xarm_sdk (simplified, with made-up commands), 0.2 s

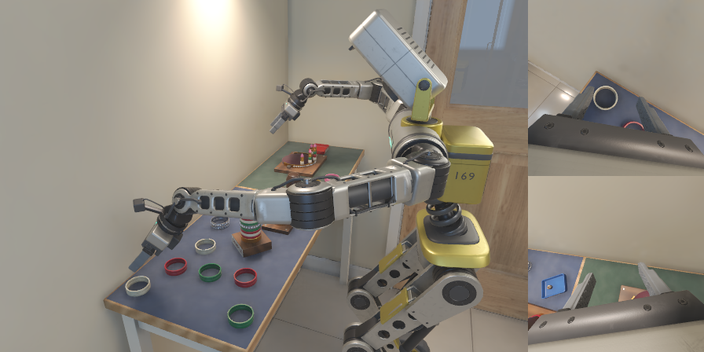R 540 -379 195, 66 13 -74, 21 -98 1, 76. L 694 387 91, 66 11 -74, 17 -99 0, 76. Base. Camera 190 1042 640, 24 -88 -41, -97 -25 -3
right.set_servo_cartesian([540.0, -379.3, 195.4, 179.5, -41.9, 12.2])
right.set_gripper_position(586)
left.set_servo_cartesian([693.6, 386.5, 90.9, 179.6, -41.9, 10.1])
left.set_gripper_position(586)
base.move(0.0, 0.0, 0.0)

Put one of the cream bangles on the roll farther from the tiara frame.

right.set_servo_cartesian([540.0, -379.5, 195.3, 179.6, -41.9, 12.2])
left.set_servo_cartesian([705.9, 400.1, 64.1, 180.2, -42.1, 9.6])
base.move(-0.2, 0.0, 0.0)
